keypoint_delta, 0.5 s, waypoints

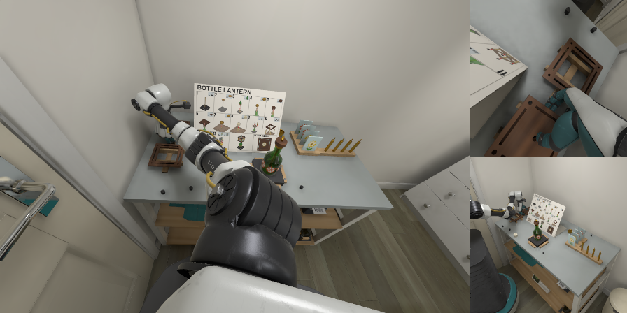R -231 569 636, -2 79 62, 3 62 -79, 50, tips 15 15 125, 24 79 126, 7 79 125, -10 40 66, -22 39 59. Base. Head -77 46. Camera 1328, 10 74 67, 99 -13 0

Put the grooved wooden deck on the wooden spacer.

R500508488499468521499488527t500499500i500500500m500500500r500500500l500500500 B500500500 E500500
